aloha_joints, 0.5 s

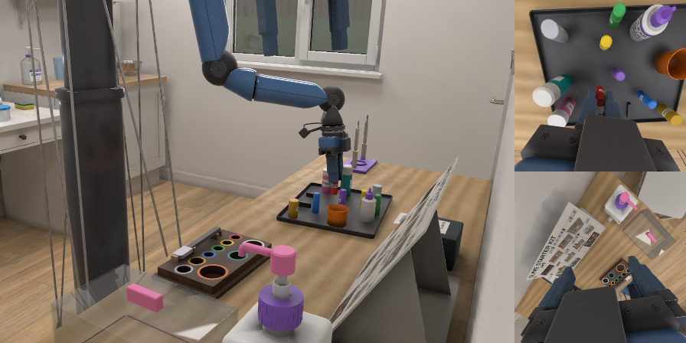R joints -11 60 58 0 -109 33, 732 -83 483, 15 3 -99, -36 -93 -8, 94. L joints 47 4 79 5 -76 -37, 366 497 83, 15 3 -99, 19 -98 0, 16. Torso joints 845. Base. Camera 1193 -606 517, -69 66 -30, 68 73 4
[0.825, 0.068, 1.381, 0.091, -1.324, -0.646, 0.17, -0.199, 1.045, 1.011, 0.002, -1.903, 0.574, 1.00, 0.845, 0.000, 0.000, 0.000]

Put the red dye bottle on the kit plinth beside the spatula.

[0.627, -0.090, 1.715, 0.063, -1.487, -0.434, 0.11, -0.200, 1.046, 1.010, 0.002, -1.902, 0.574, 1.00, 0.845, 0.000, 0.000, 0.000]
